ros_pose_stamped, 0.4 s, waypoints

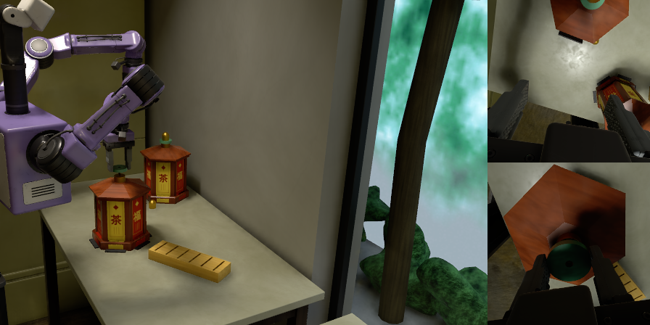R 365 -8 273, 0 0 -100, 99 -17 0, 51. L 580 260 437, 0 0 -100, 0 -100 0, 94. Base. Camera -452 -1529 885, 64 70 -32, 75 -66 5
right_pose: {position: {x: 0.3655, y: -0.0083, z: 0.2730}, orientation: {x: 0.766, y: 0.643, z: 0.001, w: 0.000}}
right_gripper: {position: 0.0507}
left_pose: {position: {x: 0.5802, y: 0.2595, z: 0.4370}, orientation: {x: 1.000, y: 0.000, z: -0.001, w: 0.001}}
left_gripper: {position: 0.0940}
base: {forward: 0.0000, left: 0.0000, turn_left: 0.000}

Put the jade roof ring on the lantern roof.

right_pose: {position: {x: 0.3656, y: -0.0078, z: 0.2531}, orientation: {x: 0.765, y: 0.643, z: 0.002, w: 0.000}}
right_gripper: {position: 0.0466}
left_pose: {position: {x: 0.5803, y: 0.2595, z: 0.4375}, orientation: {x: 1.000, y: 0.000, z: 0.000, w: 0.000}}
base: {forward: 0.0003, left: 0.0000, turn_left: -0.001}
